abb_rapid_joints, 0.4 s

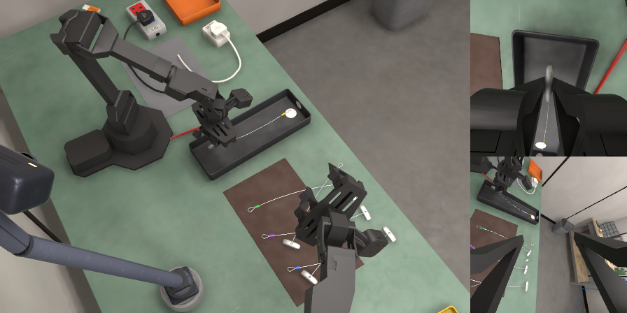R joints 56 -5 91 11 33 112, 329 -36 361, 41 79 -46, 68 7 73, 66. L joints 40 -13 134 4 58 47, 243 298 75, -2 -6 -100, -15 99 -6, 8. Camera 28 -349 1217, 18 45 -87, 89 -46 -5
T_ROB_R: MoveAbsJ [55.7,-5.4,91.0,11.5,32.5,111.9], vmax, fine, tool0;
T_ROB_R: g_MoveTo 65.8;
T_ROB_L: MoveAbsJ [40.4,-13.1,134.3,4.1,57.5,46.9], vmax, fine, tool0;
T_ROB_L: g_MoveTo 7.9;

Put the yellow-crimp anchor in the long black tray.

T_ROB_R: g_MoveTo 65.6;
T_ROB_L: MoveAbsJ [40.4,-5.2,138.6,3.9,46.7,47.7], vmax, fine, tool0;
T_ROB_L: g_MoveTo 0.0;
